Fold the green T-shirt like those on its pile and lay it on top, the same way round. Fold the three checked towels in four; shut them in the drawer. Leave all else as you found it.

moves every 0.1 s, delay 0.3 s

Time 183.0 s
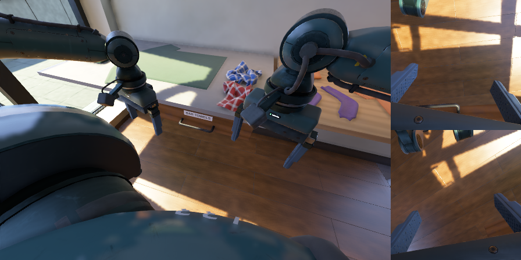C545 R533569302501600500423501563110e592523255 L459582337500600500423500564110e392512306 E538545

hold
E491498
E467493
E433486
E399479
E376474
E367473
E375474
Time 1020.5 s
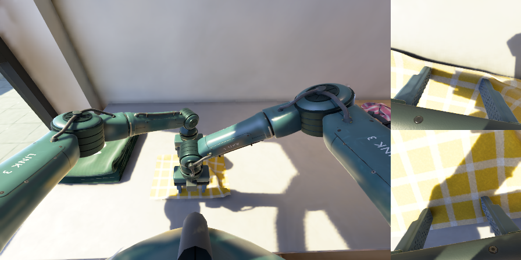C542 R494634318500600504600500502074e560542311 L493634352500600497600500501073e435557312 E500541

R500504500499500500496 L500504500499500501497
hold
L500504500
L499504500500499500500
R500504500500500501496 L499505500500499500496
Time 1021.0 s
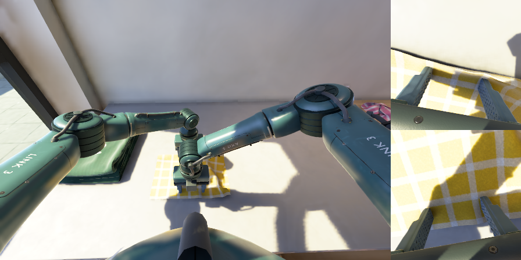C542 R494634318501600504600499502070e559542311 L493634352500600496600500501070e435557312 E500541

hold
L500504500
R500504500500500500500
R500504500500500500495 L500504500499500500495
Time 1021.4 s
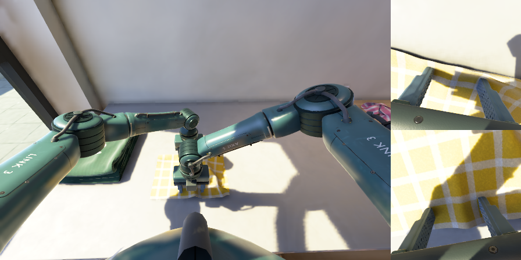C542 R493634318500600504600500502067e560542311 L493634352500600497600501502067e435557312 E500541

hold
R501504500
hold
R501504500500500500496 L500505500500500500496
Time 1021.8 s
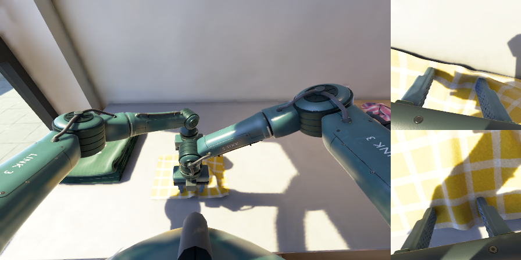C542 R493634318500600504600500502062e559542311 L493634352499600496600501502062e435557312 E500541

hold
hold
hold
R501505500500500500495 L499504500499500500495
hold
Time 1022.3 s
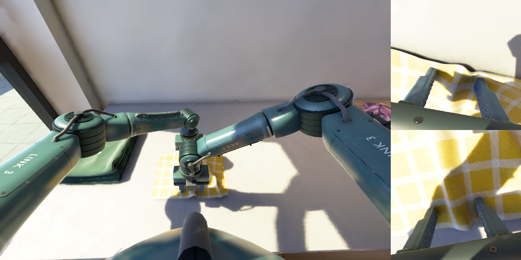C542 R493634318500600504600499502058e559542311 L493634352499600497600501502058e435557312 E500541

hold
R501504500
R501504500500500500496 L500505500500500500496
hold
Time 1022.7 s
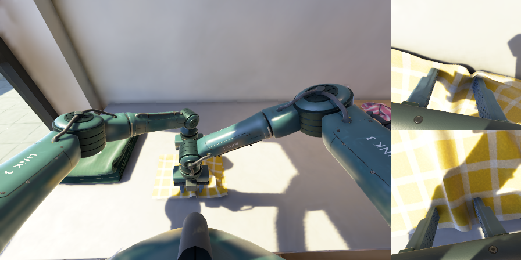C542 R493634318500600504600499502054e559542311 L493634352499600496600501502053e435557312 E500541

hold
L499504499
R500504499499500500496 L499504499499500500496
hold
L500505500
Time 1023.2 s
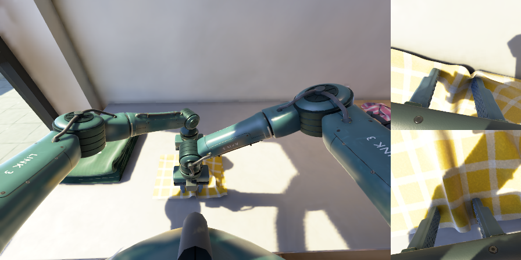C542 R494634318500600504600499502050e559542311 L493634352499600497600501502050e435557312 E500541

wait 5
L500504500
R501504500500500501493 L500504500500500500493
hold
hold
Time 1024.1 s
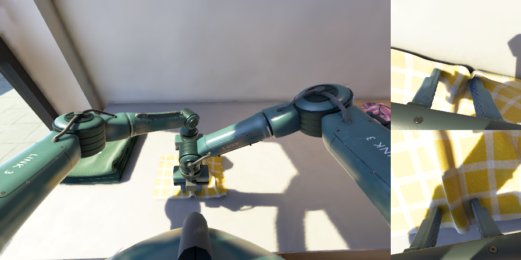C542 R493634318500600504600499502046e559542311 L493634352499600496600501502046e435557312 E500541

hold
R500504499500500500494 L499504499499500500494
hold
hold
